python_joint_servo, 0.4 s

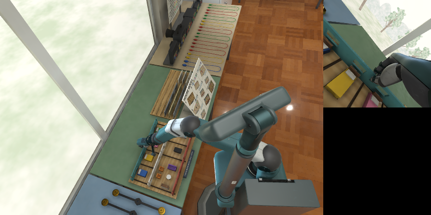R joints -69 73 76 -11 -10, 299 637 860, 13 5 -99, 23 97 8, 0, tips 16 40 124, 22 55 126, 4 54 125. Torso joints 797. Base. Camera -299 315 2203, 56 13 -82, 6 -99 -12
arm.servo_j([-1.199, 1.276, 1.323, -0.191, -0.177])
arm.gripper.move(0.000)
arm.move_thumb(0.016, 0.040, 0.124)
arm.move_index(0.022, 0.055, 0.126)
arm.move_middle(0.004, 0.054, 0.125)
torso.move(0.797)
base.move(0.000, 0.000, 0.000)

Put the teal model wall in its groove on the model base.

arm.servo_j([-1.196, 1.295, 1.311, -0.197, -0.179])
arm.gripper.move(0.001)
arm.move_thumb(0.019, 0.062, 0.115)
arm.move_index(0.020, 0.042, 0.120)
arm.move_middle(0.005, 0.047, 0.122)
